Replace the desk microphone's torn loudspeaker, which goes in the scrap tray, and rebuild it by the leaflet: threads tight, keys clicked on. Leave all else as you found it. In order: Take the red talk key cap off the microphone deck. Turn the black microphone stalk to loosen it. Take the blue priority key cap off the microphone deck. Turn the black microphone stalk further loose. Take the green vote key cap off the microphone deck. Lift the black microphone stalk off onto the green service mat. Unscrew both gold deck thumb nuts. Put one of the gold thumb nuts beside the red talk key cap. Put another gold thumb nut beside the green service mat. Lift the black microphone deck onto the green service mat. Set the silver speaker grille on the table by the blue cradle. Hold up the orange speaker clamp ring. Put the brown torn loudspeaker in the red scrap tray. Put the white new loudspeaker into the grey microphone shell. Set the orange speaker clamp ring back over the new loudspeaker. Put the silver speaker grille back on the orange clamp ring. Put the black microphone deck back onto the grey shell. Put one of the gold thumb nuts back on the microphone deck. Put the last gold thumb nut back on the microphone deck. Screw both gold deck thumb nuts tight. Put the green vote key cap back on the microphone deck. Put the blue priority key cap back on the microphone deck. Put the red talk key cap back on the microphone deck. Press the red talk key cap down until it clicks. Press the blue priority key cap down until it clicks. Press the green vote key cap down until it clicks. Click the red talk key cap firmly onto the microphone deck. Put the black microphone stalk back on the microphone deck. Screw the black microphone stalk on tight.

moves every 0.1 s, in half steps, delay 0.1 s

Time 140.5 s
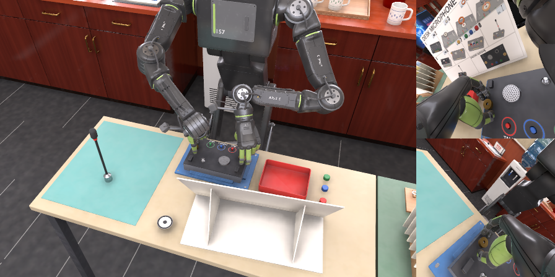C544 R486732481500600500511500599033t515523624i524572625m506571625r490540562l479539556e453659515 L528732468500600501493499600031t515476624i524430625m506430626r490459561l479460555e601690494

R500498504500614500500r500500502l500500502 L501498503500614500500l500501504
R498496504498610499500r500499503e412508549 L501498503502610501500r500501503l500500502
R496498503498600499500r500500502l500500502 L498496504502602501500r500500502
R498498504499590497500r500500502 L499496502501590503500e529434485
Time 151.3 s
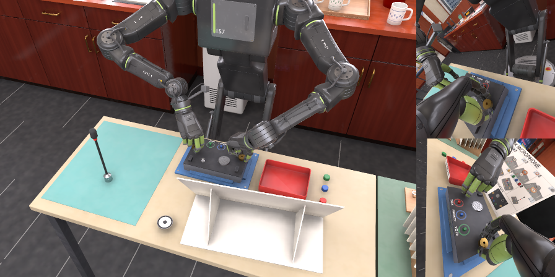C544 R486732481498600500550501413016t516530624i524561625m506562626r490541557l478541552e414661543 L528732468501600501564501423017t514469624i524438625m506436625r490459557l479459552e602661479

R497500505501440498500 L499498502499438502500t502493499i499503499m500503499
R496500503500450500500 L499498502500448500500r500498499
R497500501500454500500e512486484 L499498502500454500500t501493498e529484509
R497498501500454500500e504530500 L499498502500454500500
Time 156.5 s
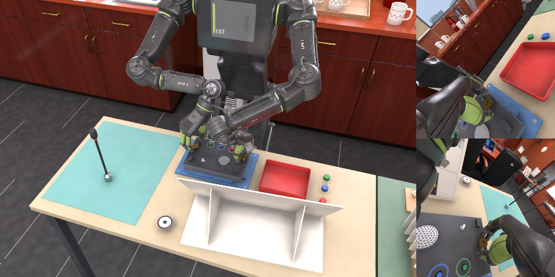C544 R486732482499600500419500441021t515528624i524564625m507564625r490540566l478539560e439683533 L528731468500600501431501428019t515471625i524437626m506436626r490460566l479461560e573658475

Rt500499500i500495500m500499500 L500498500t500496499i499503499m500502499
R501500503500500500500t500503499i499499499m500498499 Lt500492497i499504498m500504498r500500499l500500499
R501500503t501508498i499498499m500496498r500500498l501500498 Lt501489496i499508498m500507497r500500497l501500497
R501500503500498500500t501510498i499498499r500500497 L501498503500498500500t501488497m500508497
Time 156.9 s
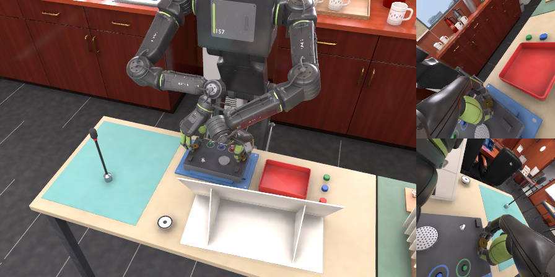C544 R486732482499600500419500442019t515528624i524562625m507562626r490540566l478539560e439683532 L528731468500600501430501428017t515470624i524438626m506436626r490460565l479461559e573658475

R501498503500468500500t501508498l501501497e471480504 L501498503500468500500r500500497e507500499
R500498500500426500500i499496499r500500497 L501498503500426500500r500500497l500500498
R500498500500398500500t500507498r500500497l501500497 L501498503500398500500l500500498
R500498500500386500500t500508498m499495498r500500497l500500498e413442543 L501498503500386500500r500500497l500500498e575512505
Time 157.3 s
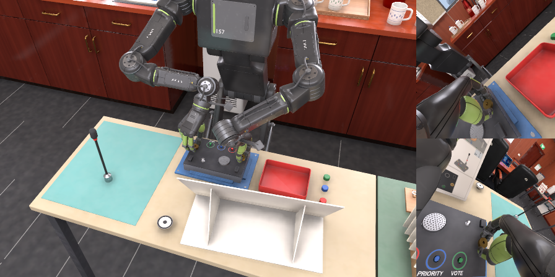C544 R486732482499600501437500422018t516529624i524562625m507562625r490540563l479540557e433679534 L528732468500600501452501412016t514470625i525439625m506437625r490460562l479461556e576659475

R501498503500382500500t500510498r500500497l500500498 L502498501499384502500r500500497l501499498
R501498503501382498500t500511497r500501497l500500498e435430535 L501498503499384502500
R501498503501396498500t499510497i500496498l500501498 L501498503500396500500t503488496r500499498l500499498
R501498503501416498500i500495498r500501498l500501498 L501498503500416500500e573496519
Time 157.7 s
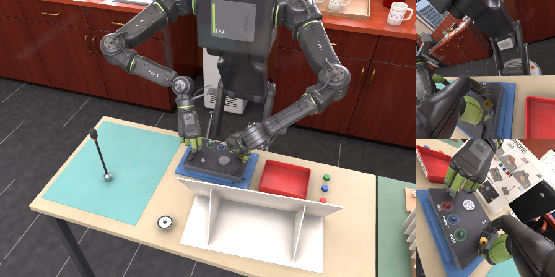C544 R486732481498600501520501402017t516530624i523562625m506562625r490540559l479540554e417665543 L528731468501600501536500407016t514470625i525439625m506437625r490460559l479460554e596661477

R501500503501428498500m500494498r500501498l500501498e493428481 L501498503499428502500
R501498503501434498500 L501498503499436502500r499499499l500499499
R499498502501444498500 L501498503499446502500
R499498502500454500500t500509498r499501499l500501499 L501498503499452502500
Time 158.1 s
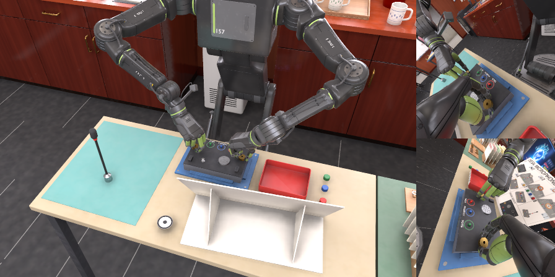C544 R486732481499600501574501433017t515530624i524562625m506562625r490541557l478541551e414650539 L528731468500600501584500446016t515470624i525439625m506437625r490459557l478459552e610660482

R499498502498456499500e508508493 L501498503500454500500t502488497i498506498r500499499l500500499e524476505
R500498500498454499500e502544505 L501498503498456499500e516460499
R499498502500454500500e504556506 L501498503498456499500e511454496
R499498502500454500500 L501500503500456500500e507454494
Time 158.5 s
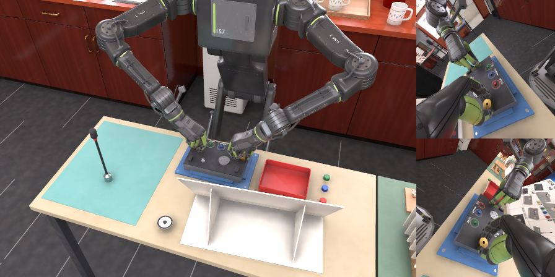C544 R485732481499600500592501461017t516530624i524562625m506562625r490542556l478542551e416650538 L528731468500600501598500478016t515470624i524439625m506437625r490458556l478459551e616655483

R501498503500454500500 L502500501500454500500
R501496503500454500500 L501498503500454500500e497472496
R501498503500452500500 L500498504500454500500
R501498503500452500500 L500500504501452498500
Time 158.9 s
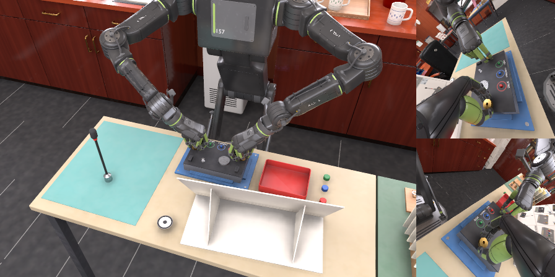C544 R485732481499600500600501494017t515530624i524562625m506562625r490542556l478542551e419657536 L528731468500600501599500512016t515470624i524439625m506437625r490458556l478459551e617647483

R501498503500446500500 L500500504501444498500
R501498503500438500500 L501500503500436500500
R501498503500434500500 L501500503500432500500
R499498502500422500500e565498451 L501500503498422499500e484550501
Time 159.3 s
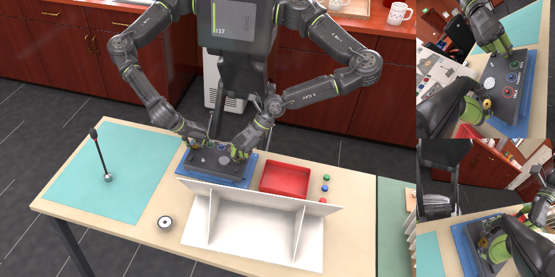C544 R486732481500600500593500537017t515530624i524561625m506562625r490542556l478542551e426660530 L528732469500600502585499553016t515470624i524439625m506437625r490458556l478459551e620654486

R499498502499404502500 L499500502498404499500
R501498503499392502500 L499498502500390500500
R501498503499386502500e596490452 L499498502500384500500e413564483
R499498502501394503500 L499498502499392497500
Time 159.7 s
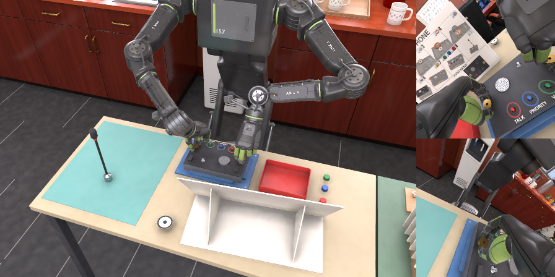C544 R486732481500600500544500590017t515530624i524561625m506562625r490542556l478542551e442660519 L528732468499600502528499596016t516470624i524439625m506438625r490458556l478459551e613666485

R499498502501416503500 L498498504499416497500e420540491
R499494502499444502500 L498496504499444497500
R499490502 L498490504501474498500
R499488502500494500500 L500488504
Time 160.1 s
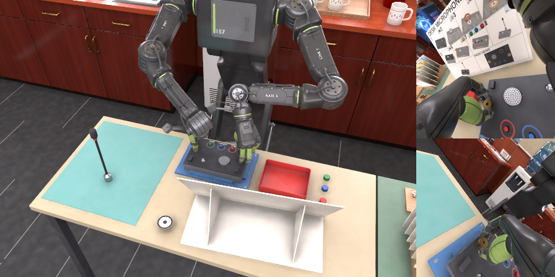C544 R486731481500600500491500600017t515530624i524561625m506562625r490542556l478542551e454657514 L528731468499600500474499596016t516470624i524439625m506438625r490458556l478459551e598675483

hold
hold
L499498502
hold
hold
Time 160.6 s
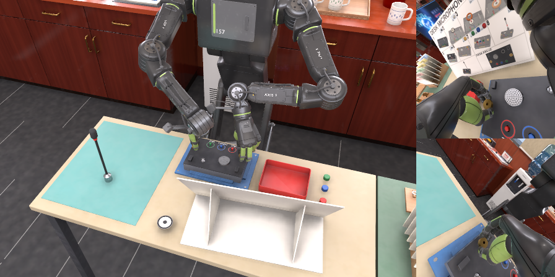C544 R486730481500600500490500599017t515530624i524561625m506562625r490542556l478542551e454657514 L528730468499600501473499596016t516470624i524439625m506438625r490458556l478459551e597675483

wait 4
L498498504
Lt500488497m500505498r500499499
hold
hold
R498488504 L498486504
R496476503500502500500 L501474503
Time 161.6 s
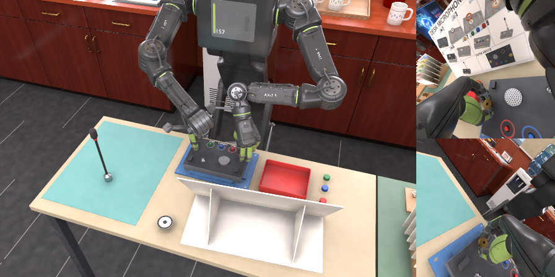C544 R486730481500600500490500600017t515530624i524561625m506562625r490542556l478542551e454657514 L528730468500600501473499596016t515470624i524439625m507438625r490457556l478459551e597675483

R492472498500512500500e491482500 L512472497
R485478495500526500500 L527478490499502497500
R472486489500544500500 L548486483498506499500
R462494486500558500500 L567494476500508500500
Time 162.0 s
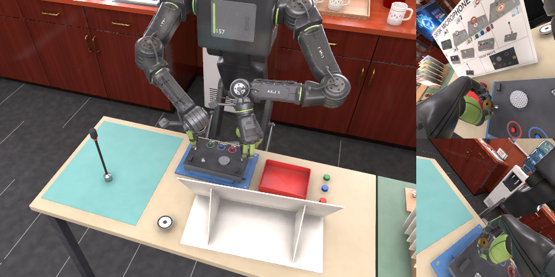C544 R484725480500600500500500600017t515530624i524561625m506562625r490542556l478542551e451654514 L531725467500600501474499596016t515470624i524439625m507437625r490457556l478459551e600672483

R453498482500572500500 L585498470500512500500e596462526
R446498479498582499500e449504524 L599498463500514500500e606452537
R440498476498590499500e441502532 L610498459500514500500e610450552
R437498475498596499500e436504538 L618496456500514500500e605448563
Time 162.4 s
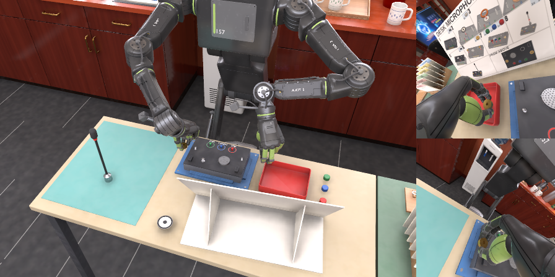C544 R474725476500600500551500586017t514530624i524561625m506562625r490542556l478542551e441655518 L549725460500600501482499598016t515470624i524439625m507437625r490457556l478459551e620664489

R437502475500598500500e432508545 L621498455500514500500e594450573
R437502475500598500500e434506551 L622496454500516500500e578450573
R439514475498594499500e441512554 L618498456500516500500e564456566
R443528475498590499500e450514549 L615502457499514502500e545462559
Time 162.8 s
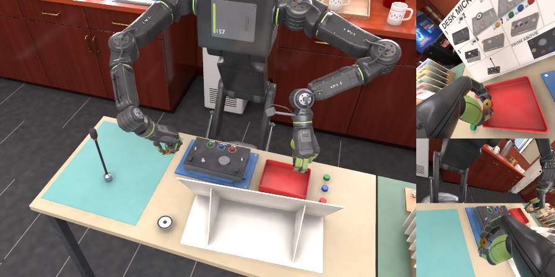C544 R461726470499600501596501529016t514530624i524561625m506562625r490542556l478542551e427656528 L575725450500600502493498600016t515470624i524439625m507437625r490457556l478459551e641653504

R449542478498580499500e465518541 L605516461499512502500i499505499m499506498
R456550481497568501500e476520533 L591528466498512499500
R465552486499554502500 L575540473498510499500
R476548491500538500500 L556548480500506500500
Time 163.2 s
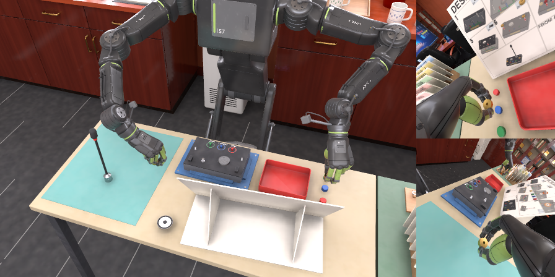C544 R449734464499600501595501469016t514530624i524561625m506562625r490542556l478542551e418659538 L598729441500600501503499600016t515470624i524439626m506437626r490457556l478459551e649647514

R486534496497522501500 L534550489500504500500
R495522502497508501500t500508498i499497499m501496498r500501500 L515548496
R498510504t500503500i499499500m500499500 L504534500
Rt500499500i500501500m500501500r500499500 L499520502t500491497i499505498m500505498
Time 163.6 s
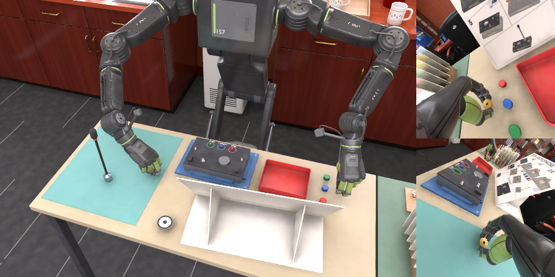C544 R445742463499600501587501451017t514530624i524561625m506562625r490542556l478542551e418664540 L607739437500600502507498600016t515470624i524439626m506437626r490457556l478459551e648650513

R501500503t500497500i500503500m499503500r500499500 L498508504t500497499i500502499m500502499
Rt500495500i501505500m500505500 L496502503t500501500i500499500m500499500
Rt501494499i500507500m500507499r500499504l500498504 Lt500503500i500496500m500496500
Rt501497500m501505500l500499503 Lt500505500i500494500m500495500
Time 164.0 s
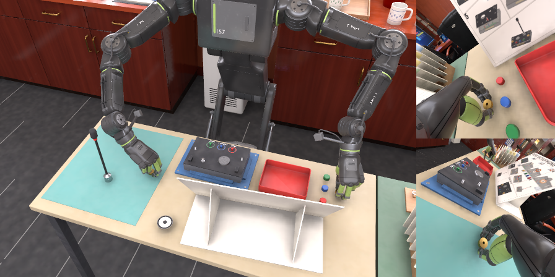C544 R445743463499600500587501451023t514527624i524564625m505565626r490542556l478542551e418664540 L607744437500600501507499600018t515471624i524438626m506437626r490457556l478459551e647651512

Rr500499507l501498506 Lt500507500i500491500m500493500r500502504l500501504
Lt500504500i500494500m500496500r500501503l500501503
Ri499500501r500500504l500500503 Lt500501500r500502507l501502506
R499490502r500500502l500500502 L499490502r500501504l500500503
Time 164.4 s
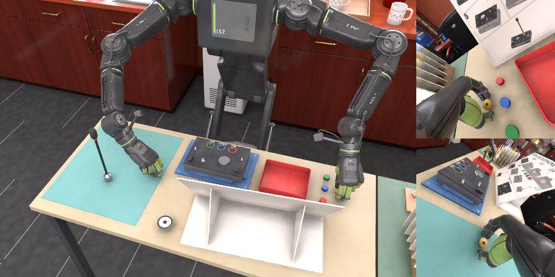C544 R445743463499600500587501451031t515524624i524570625m506570626r490540563l479539556e418664540 L607744437500600501507499600032t515477624i524430626m506430626r490459558l478459553e647651512

R498476504r500500502l500500502 L499476502i500501500l500500503
R506458505r500500502 L494458504500504500500m501500500r500500502l500500502
R523442507500498500500 L481442507500512500500r500500502
R547436509500494500500t500503499i500497499m500498499e490460498 L462436511500524500500t500497499i500502499m500502499r500500503l501501502
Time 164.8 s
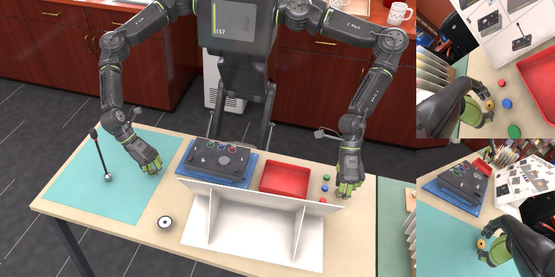C544 R446739463499600500587501451031t515524624i523570626m506570626r490540565l478539559e416661541 L606740437500600501508499600031t515476624i524430626m506430626r490460563l478460557e648650513

R569440513500490500500t501509498i500494498m500495498r500500498l501500499e497456488 L442438515500536500500t501490498i499505499m500505498r500500501l501500500
R585456516500488500500t500503499i500497499m500498499r500499500l501500500 L423452519500548500500t500496499i499502499m500502499r500500502l501500501
R594476516500486500500t501509498i500496499m500496499r500500498l501500499 L404472521500558500500t501491498i499505499m500504499r500500499l500500499
R592490517501486498500t501514496i499493499m500493498r500500497l500500497 L390486523500568500500t500503501i500500501m500500501r500500501l500500501
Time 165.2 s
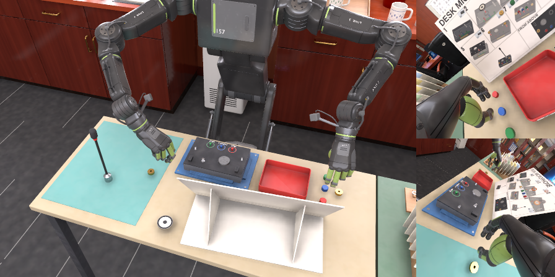C544 R460727465499600500590501457021t516529623i523565624m506567624r490540565l479539559e415653539 L595727440500600501533499594021t515470623i523434625m506433624r490460565l479461559e649646515

R584498515501488498500t501516495i499492498m499492497 L382494526500574500500t500497500i500501500m500501500r500500499l500501500e468512451
R566504514500492500500t499495502i500503501m500501501r500500502l500500502 L376496528500578500500t499505502i501497501m500498501r500500501l500500501e459514443
R544508510500494500500t499487505i501507502m500505503r500500502l500499503 L374496529499580502500i501499500m500500501e445520434
R523508507r500500502 L372498532500580500500
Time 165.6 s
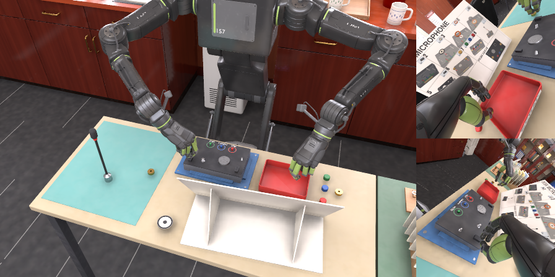C544 R479726467499600500594501465003t516541620i523559623m506561622r490540563l479539557e420652534 L569726445500600501577499563020t515469624i523435625m506434624r490460565l479461559e643649505

Rr500500501l500500501 L374496529500578500500
L381498528499574502500
L392498526499568502500
L407498524500560500500
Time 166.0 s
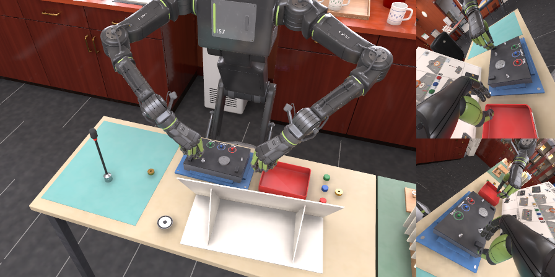C544 R482727468499600500594501466023t515528625i524566625m506566625r490540565l478539559e421653533 L545726450500600501599499516024t515473625i524434625m506434626r490460566l478461560e627656490

L423498519500550500500e420516460
L442502515500536500500e436510472
L464506510500522500500
L483506508499510502500
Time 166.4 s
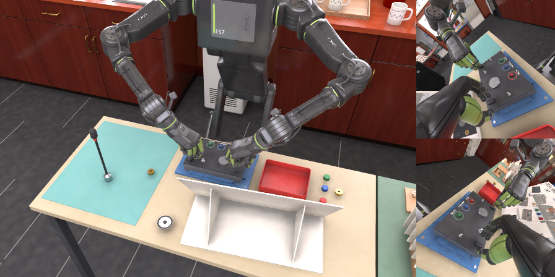C544 R482728468499600500594501466023t515528625i524566625m506566625r490540566l478539560e421653533 L525726455500600501596500472024t515473625i524434625m506434626r490460566l478461560e610659482

L496502505499504502500
hold
hold
hold
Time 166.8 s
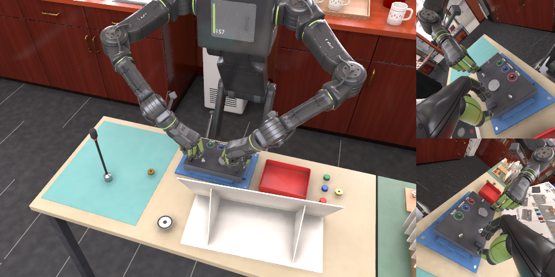C544 R482727468499600500594501466023t515528625i524566625m506566625r490540566l478539560e421653533 L523727455500600501594501467024t515473625i524434625m506434626r490460566l478461560e608661481

hold
hold
L502498501
hold
hold
L499498502
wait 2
R499502502 L498502504
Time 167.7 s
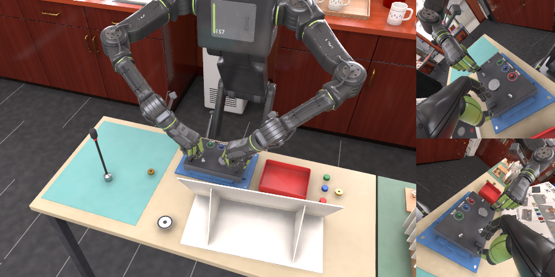C544 R482727468499600500594501466023t515528625i524566625m506566625r490540566l478539560e421653533 L523727455500600501594501467024t515473625i524434625m506434626r490460566l478461560e608661481

R499508502 L498508504
R499514502 L499514502
R500518504 L499518502
R500516504 L500516504
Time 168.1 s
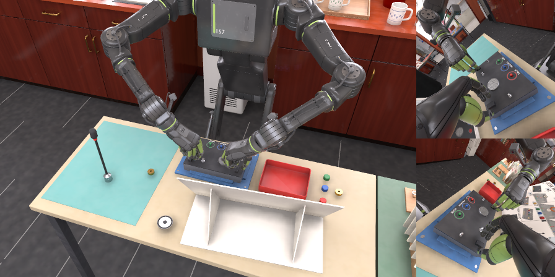C544 R481729468499600500594501466023t515528625i524566625m506566625r490540566l478539560e421654533 L523729455500600501594501467024t515473625i524434625m506434626r490460566l478461560e607662481

R499512502 L500510504
L499504502
R501500503
hold
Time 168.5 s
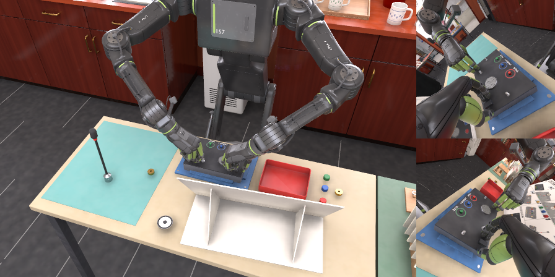C544 R481733468499600500594501466023t515528625i524566625m506566625r490540566l478539560e422656533 L523732455500600501594501467024t515473625i524434625m506434626r490460566l478461560e606663481

Rt500507500i500495500m500495500 Lt500494500i500504501m500506500
hold
Rt500507500i500495500m500495500 Lt500494500i500505500m500506500
Rt500506500i500495500m500495500 Lt500494500i499507500m500506500
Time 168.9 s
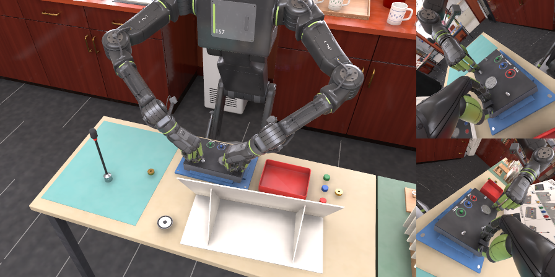C544 R481733468499600500594501466013t515533625i524562625m506562625r490540566l478539560e422656533 L523732455500600501594501467015t515468625i524437626m506439626r490460566l478461560e606663481

Ri500495500m500495500 Lt500495500i500507500m500506500
Rt500500499i500495500m500497500 Lt500494500i500507500m500501500
Rt500507498i499498499m500497499 Lt500495498i500504498m500504498
Rt501515495i499495498m500494497r500501498l501500498 Lt501487495i498507497m499507496r500500498l500500498
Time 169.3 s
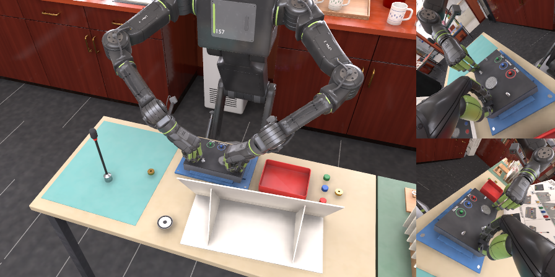C544 R482732468499600500594501466010t515534625i524559626m506559626r490540566l478539560e422656533 L522732455499600501594501467009t515465626i525442627m507441627r490460566l478461560e606663481

Rt502523491i498491496m499491495r500500497 Lt502479492i497510496m499511495r500500497l501500497
Rt502523491i498490496m499490495l501500497 L501498503t503477491i497512496m499512495
Ri498489496m499489495r500500497 Lr500500497l501499497
Rr500500497l501500497 Lr500500497
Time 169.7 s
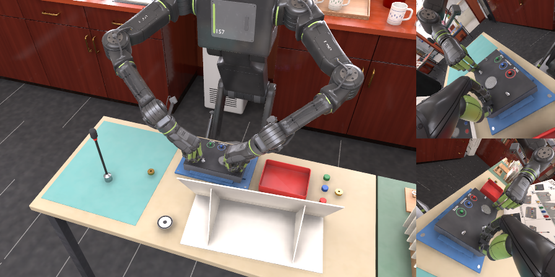C544 R481733468499600500594501466007t515537624i523559625m506559626r490540563l479539557e422656533 L523732455500600501594501467006t515464625i524443626m506443626r490460563l479461557e606663481

Li498511495m499511494l500500498
Rr500500497l500500498 Lr500500497l500500498
Rl500500498
L501496503501500498500i498511496r500499497l500499498
R499496502505500498500r500501498l500501498 L500494500506500496500
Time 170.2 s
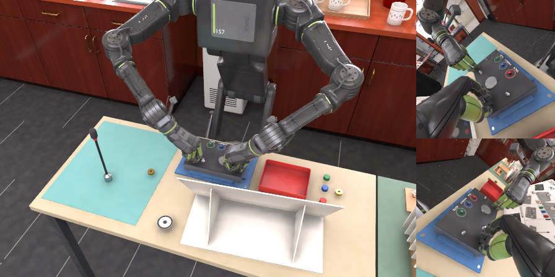C544 R481733468499600500594501466007t515537624i524559625m506559626r490540559l479539554e422656533 L523732455500600501594501467006t515464624i524443625m506443626r490460559l479460554e606663481

R498490499511500496500 L498490499511500496500
R500482500508500497500 L500482500m500511495r499499499l500499498
R498472504r499501499l500501499e500484496 L499472502
R489468508e489478504 L489468508
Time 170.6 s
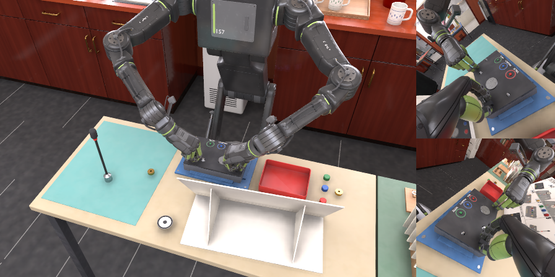C544 R481731468501600505594501466007t515537624i524559625m506559626r490541557l479540552e423657532 L523731455502600506594501467006t515464624i524442626m506443625r490459557l478459552e605663480

R474470512e483484512 L474470512t502478491r500499499
R449482520r500501499l500501499e472492527 L450482521
R425490528e463496540 L425490528e446498483
R403498536e457502553 L404498539e428502484
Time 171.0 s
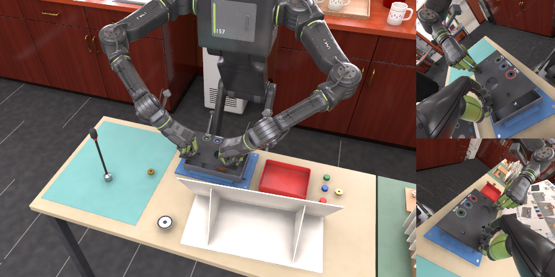C544 R478726469501600505594501466007t515537624i524559625m506559626r490541557l478541551e418652535 L519725456502600506594500467006t515464624i524442626m507443625r490458556l478458551e602661479

R390496541e457500559 L390496541e414502486
R378498546e459500563 L381498545e399506490
R376498547e465500561 L378498548e391508497
R377498546e472500555 L378498548e389502505
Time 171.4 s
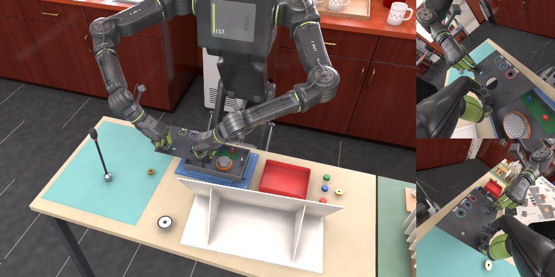C544 R452725479501600505594500466007t515537624i524559625m506559626r490542556l478542551e408652549 L493725466502600506594500467006t515464624i524442626m507442625r490458556l478458551e584661476

R381500545e479502545 L381500545500498500500
R393510540e487506532 L393508540
R406522535e495514520 L408522536
R429534528e501518507 L429538528
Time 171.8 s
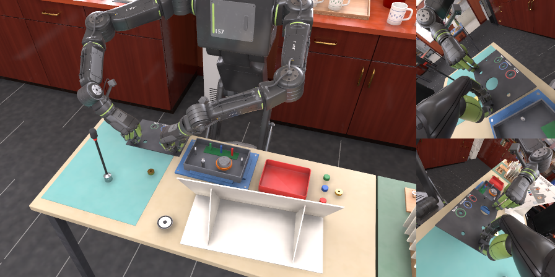C544 R425727488501600505594500466007t515537624i524559625m506559626r490542556l478542551e403652560 L467726476503600507594500467006t515464624i524442626m507443625r490458556l478458551e560662479

R450544521e507522494 L450546521
R475548510e511526485 L476550513
R494544504e513526482 L494546504
R504534502e511522485 L502534501
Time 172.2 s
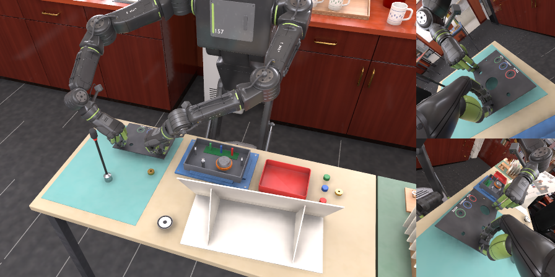C544 R413736493501600506594501466007t515537624i524559625m506559626r490542556l478542551e404657561 L455736480503600507594500467006t515464624i524442626m507443625r490458556l478458551e546668486

R504522502t502516494i499492497m500491496r500501500e509514486 L504522502t502483494i498509497m499508497
R502510501t501506498i500497499m500497499 L503510504t501494498i500503499m500503499
Rt500499500i500501500m500501500r500499500 L503502504t500501500i500499500m500499500
Rt500497500i500503500m499503500r500499500 Lt500503500i500497500m500497500
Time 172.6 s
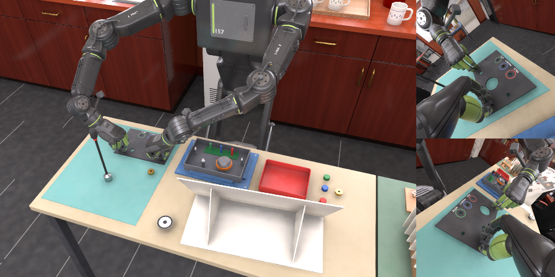C544 R413742493501600506594501467007t515537625i524559625m507559626r490543556l478542551e405660559 L454742480502600506594500467007t515464624i524442626m507442625r490458556l478458551e544671489

Rt500496500i499505500m500505500 Lt500504500i500495500m500494500
Rt500491500i500509500m500509500r500499504l500498504 L504498500t500508500i500491500m500490500r500500503l500501504
R504498502t500493500i500505500m500505500l500499503 Lt500506500i500494500m500491500r500501504l500501503
Rr500499507l501498506 Lm499492500r500500505l501502506
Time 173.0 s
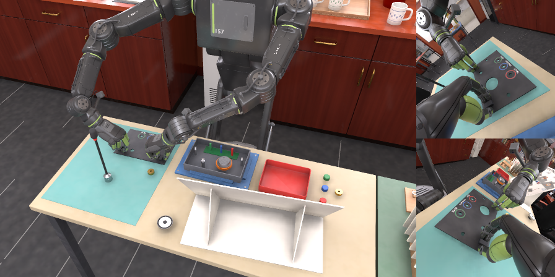C544 R413742493501600506594501466018t515532625i523564625m506564626r490541557l478541551e405660559 L454742480502600506595500467017t515470625i524437626m507437625r490458557l478459551e544671489

Rl501499503 Lr500500504l500500503
Rr500500504l500500502 Lr500500504l500500503
R505496503m500499500r500500502l500500502 L505496504m500500501r500500502l500500502
Rr500500502 Lt500499500r500500502
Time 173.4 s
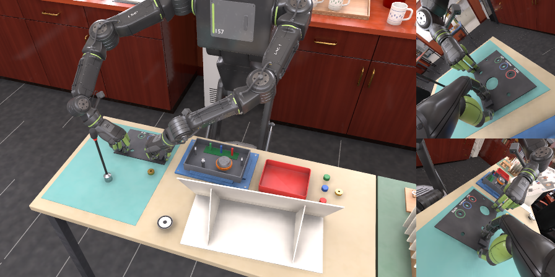C544 R413743493501600506594501466025t515527625i524567625m506567626r490540564l479539556e405660559 L454742480502600506595500467026t515473625i524433626m506430625r490458563l478460557e544671489

Rr500500502 Lm500503500
Rl500500502 Lr500501501l500500501
Lm500503500r500501501
R504490502 L504490502l501500501
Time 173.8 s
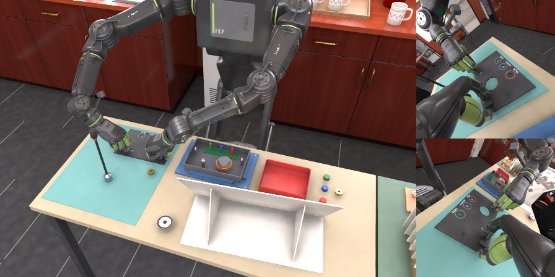C544 R413742493501600506594501466025t515527625i524567625m506566626r490540566l478539558e405660559 L455742480502600506594500467025t515473625i524433626m506431626r490458564l478460558e544671489

R504476502l501500500 L504476502r500501501
R511458501 L512456499499498502500l501501501
R524442496500504500500 L524438496499496502500
R542438491500508500500t500489500i500511500m500512500 L545432490500492500500t500511500i500489500m500489500
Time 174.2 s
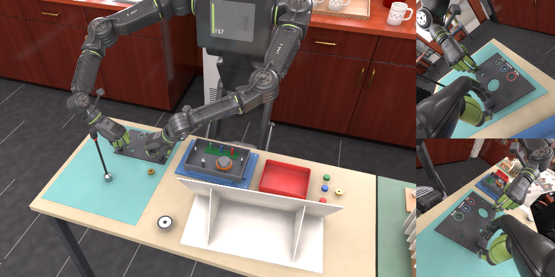C544 R414738493501600506594501466025t515527625i524567625m506566626r490540566l479539559e404658561 L455737480502600506595500468024t515472625i524433626m506433626r490460566l479460559e547669486

R560442486499512502500t500486500i500514500m500514500 L564434486500488500500t500522500i500479500m500479500
R578458480499514502500e496478500 L580448480498486499500e586458463
R593478477500518500500i500505500e502484487 L595468476498484499500i500489499e592464470
R605490474498520499500e506492478 L609486472501480498500e604476481
